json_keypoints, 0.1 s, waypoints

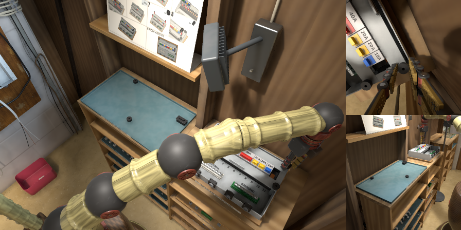R 627 -506 105, 0 0 -100, 87 -50 0, 26. Base. Camera 65 -386 919, 51 35 -79, 55 -84 -1
{"arm": {"points": [627.8, -505.5, 225.1, 607.5, -494.2, 105.1, 647.2, -517.0, 105.0]}, "base": [0.0, 0.0, 0.000]}

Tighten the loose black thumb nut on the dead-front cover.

{"arm": {"points": [627.6, -505.7, 224.9, 602.8, -510.3, 105.0, 651.2, -501.5, 104.7]}, "base": [-0.1, 0.9, 0.000]}
